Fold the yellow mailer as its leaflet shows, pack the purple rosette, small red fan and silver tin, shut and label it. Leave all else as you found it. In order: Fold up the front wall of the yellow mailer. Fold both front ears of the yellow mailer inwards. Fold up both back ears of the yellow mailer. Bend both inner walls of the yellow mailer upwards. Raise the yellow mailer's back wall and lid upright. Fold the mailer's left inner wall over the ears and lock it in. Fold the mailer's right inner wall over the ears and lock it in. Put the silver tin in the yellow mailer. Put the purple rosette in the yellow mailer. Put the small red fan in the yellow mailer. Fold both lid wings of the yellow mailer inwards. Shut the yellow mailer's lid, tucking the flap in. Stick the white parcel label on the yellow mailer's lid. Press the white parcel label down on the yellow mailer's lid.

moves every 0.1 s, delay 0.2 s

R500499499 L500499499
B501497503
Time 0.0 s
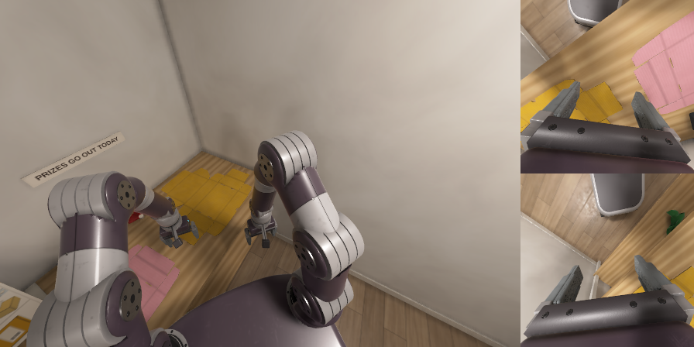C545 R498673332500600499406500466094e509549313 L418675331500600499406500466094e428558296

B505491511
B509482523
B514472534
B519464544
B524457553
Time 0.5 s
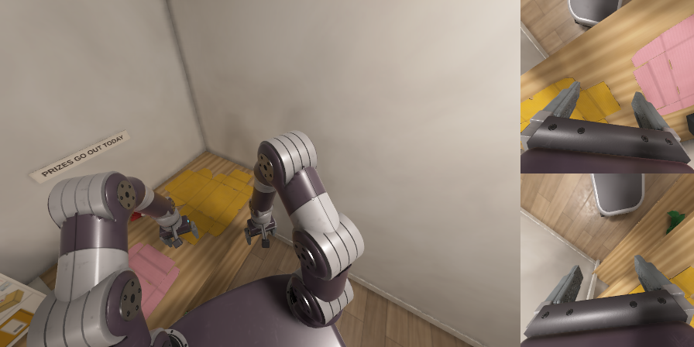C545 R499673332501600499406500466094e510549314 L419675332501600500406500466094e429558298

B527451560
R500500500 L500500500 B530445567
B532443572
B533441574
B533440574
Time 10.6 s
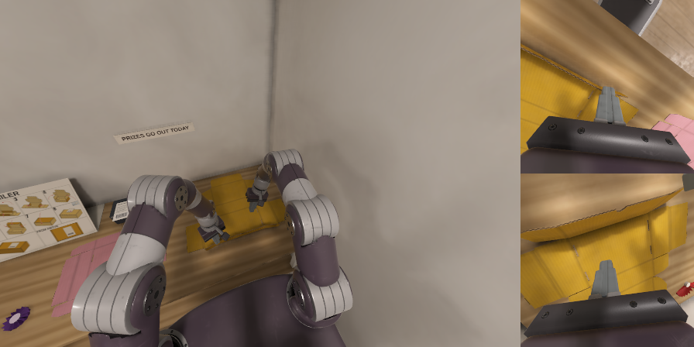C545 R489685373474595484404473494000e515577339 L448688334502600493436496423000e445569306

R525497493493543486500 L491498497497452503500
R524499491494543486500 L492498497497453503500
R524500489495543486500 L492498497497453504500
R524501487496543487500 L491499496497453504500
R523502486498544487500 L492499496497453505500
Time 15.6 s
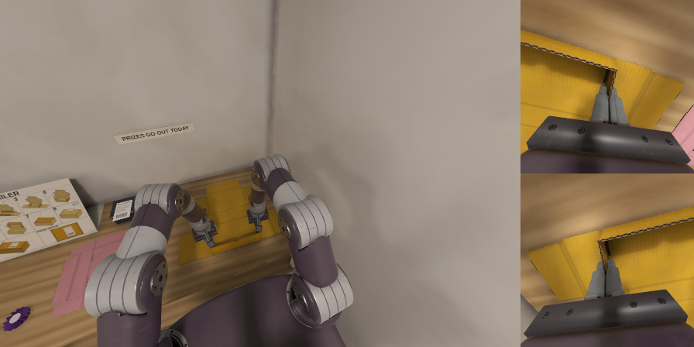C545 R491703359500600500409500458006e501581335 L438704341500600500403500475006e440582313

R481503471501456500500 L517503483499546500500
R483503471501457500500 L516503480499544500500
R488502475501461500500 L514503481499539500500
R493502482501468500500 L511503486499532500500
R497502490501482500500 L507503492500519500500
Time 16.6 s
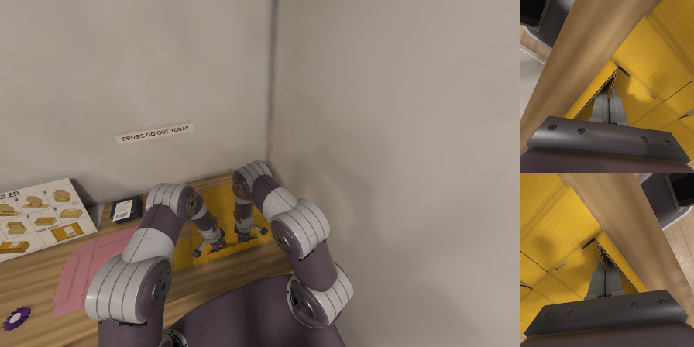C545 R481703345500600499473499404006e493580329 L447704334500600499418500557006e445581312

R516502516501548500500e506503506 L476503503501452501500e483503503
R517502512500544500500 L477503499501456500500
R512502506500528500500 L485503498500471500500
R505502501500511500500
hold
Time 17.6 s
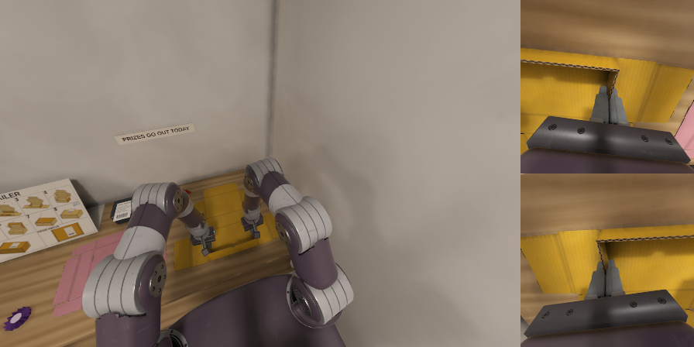C545 R488704354500600500410500457006e500581333 L436704336500600500403500477006e437582312

hold
L500499499
hold
hold
hold
R500499499500500500524 L500499499500500500524
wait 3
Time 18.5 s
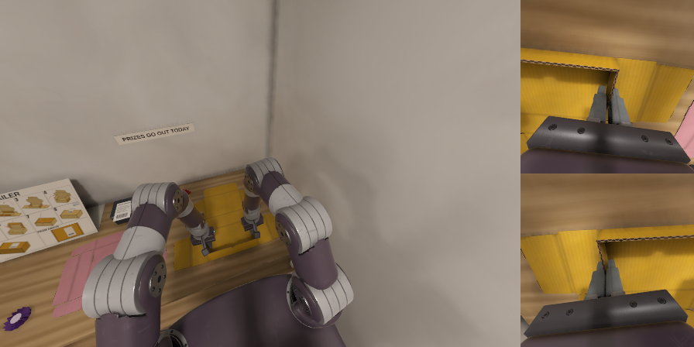C545 R488704354500600499410500457023e500581333 L436704336500600500403500477030e437581312

R501496499 L500496499
R502476500501503500500 L498477498500497500500
R504458504501506500500 L493458500500494500500
R510460519500506500500 L479460509500494501500
R515474538500504500500 L464475520500496501500
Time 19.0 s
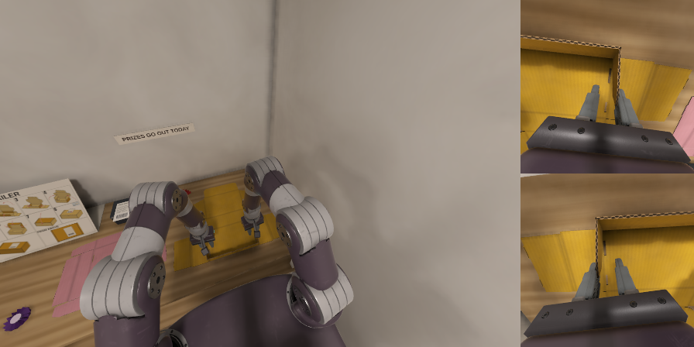C545 R489698354500600500409500459030e502574329 L435698336500600500403500474030e437574308

R518492551 L453492528499497500500
R519507555499501499500 L450506530
R520520551500502499500 L451520526500499500500
R522528545 L454529521501499501500
R522533540501501500500 L457533518501499501500
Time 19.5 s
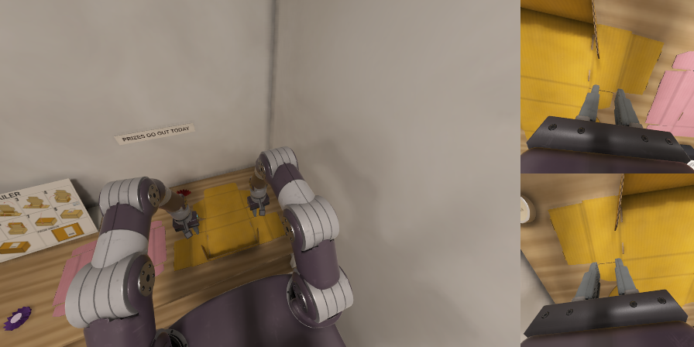C545 R497691377500600499407499464030e511580340 L414692348501600499405500469030e423579310

R520533535501501500500 L462533515501499501500
R513523522 L476522509501499501500
R505509509 L490509503
hold
hold
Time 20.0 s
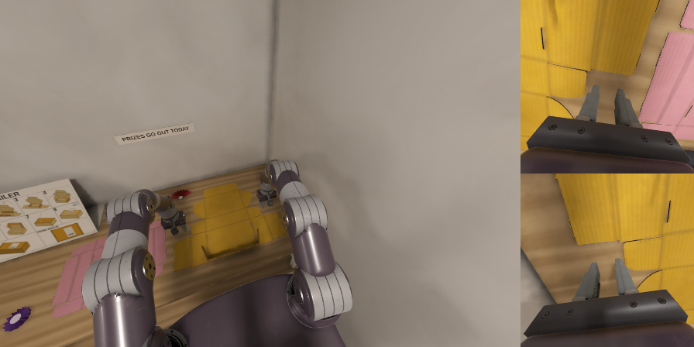C545 R506706393500600499406499466030e516597348 L396706356501600499406500467030e414596313

hold
R500500500 L500500500
R499502499500500500470 L502502501500500500470
R492511495500501500500 L511510505500501500500
R486519491500503500500 L520518509500502500500
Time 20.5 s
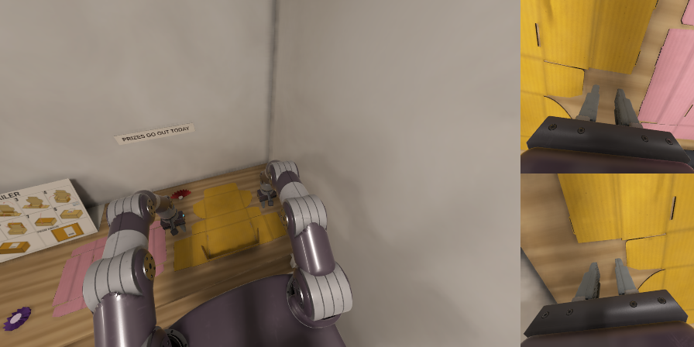C545 R506706394500600500406500466030e516597348 L396707357500600500406500467030e413597314

R488518492 L517517507
R493511495 L510511503
R491504495 L510504502
R485503494 L515503504
R488500495 L512500503
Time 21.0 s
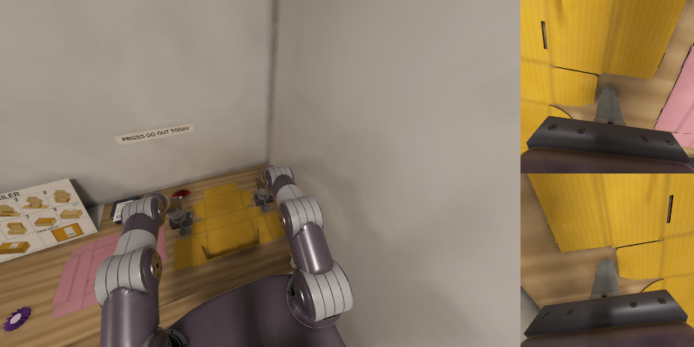C545 R502713392500600500405500469000e513602348 L402713360500600500405500468000e417603317

R493496497 L507496501
R493487497 L508488501
R491479496 L510479502
R488476493 L513475502
R485478493 L515477503
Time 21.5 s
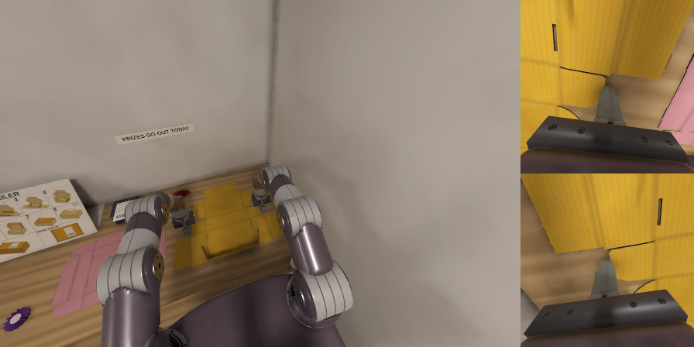C545 R499711391502600500405502469000e511600347 L405711360498600499405498469000e420601316

R483483493 L517483504
R486490494 L515490504
R503508500 L497508498
R521526506 L479526492
R518533505 L482533493
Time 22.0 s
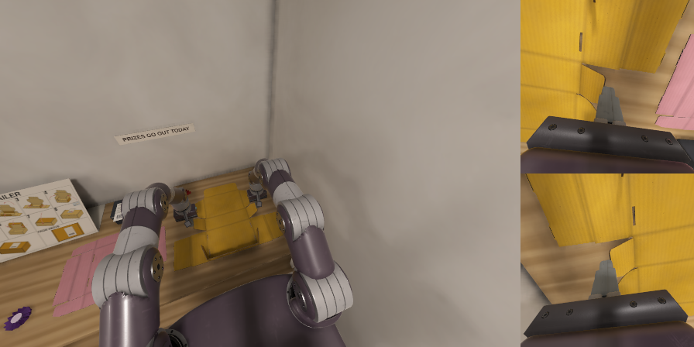C545 R493700390501600500405501469000e508593346 L410700363499600500405498469000e422594317

R507527501 L494527497
R497513496 L504513498
R491500494 L510500500
R489484494 L512484502
R486473494 L515474504
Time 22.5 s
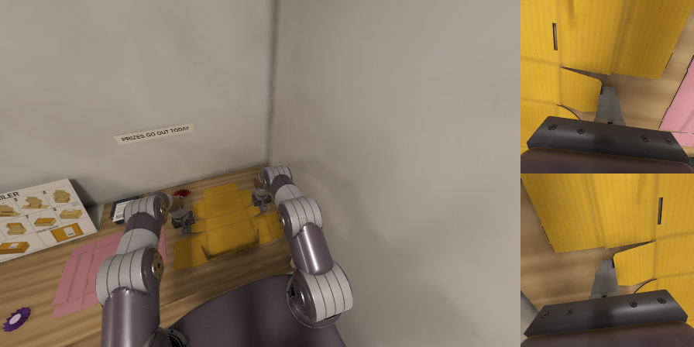C545 R499712390500600499405500469000e511601347 L405713360500600499405500469000e419602316

R477472491 L523473507
R469477489 L531477510
R465486487 L535485511
R464494487 L536494511
R467505488 L533505510
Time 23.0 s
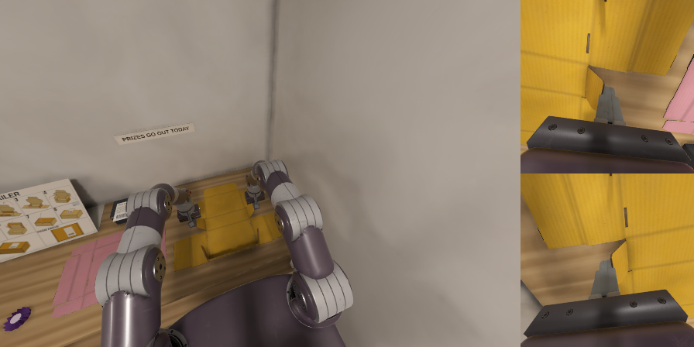C545 R487700387500600500405500469000e503591343 L417701365500600500405500469000e429593318

R472513490 L529513508
R480517492 L521518505
R487517494 L514517503
R492515496 L508514502
R496511497 L504510501
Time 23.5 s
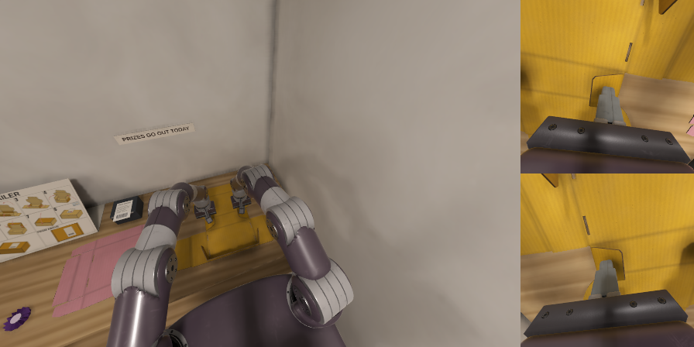C545 R472706382501600500405500469000e494598340 L432706369500600499405499468000e437601320

L502505500
R501499499 L500499499
R507486502 L493486496
R517474505 L483474493
R537474508 L466474484
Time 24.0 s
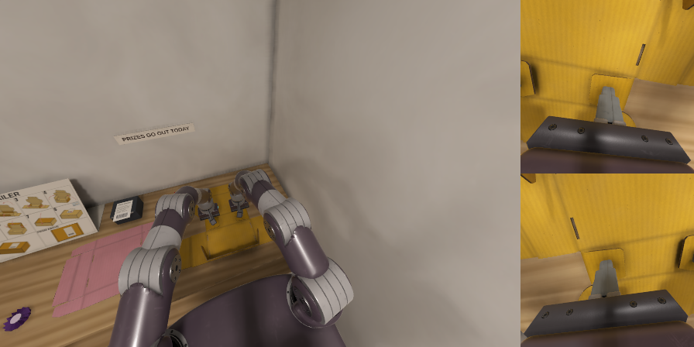C545 R471709381500600499405500469000e494599341 L433709370500600500405500469000e437601320

R555481508 L451481473
R564491501500500500500 L448492462
R566501492500500500500 L452501454500500499500
R563511484499500502500 L459510449500500498500
R554516480499500504500 L468516451501500496500
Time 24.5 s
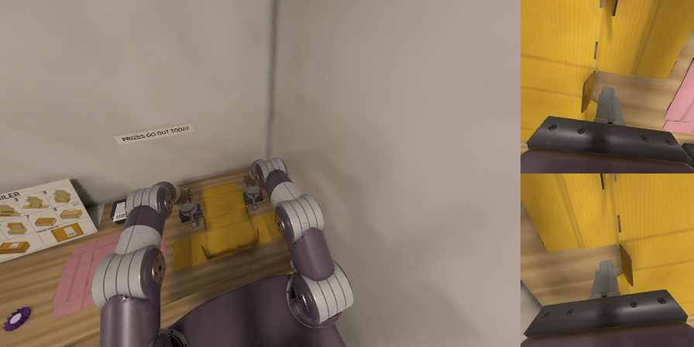C545 R492700384499600500405499469000e507588343 L415700360500600500405500469000e425589315

R535512485 L482513467
R514504493 L493505486
hold
hold
L500499499
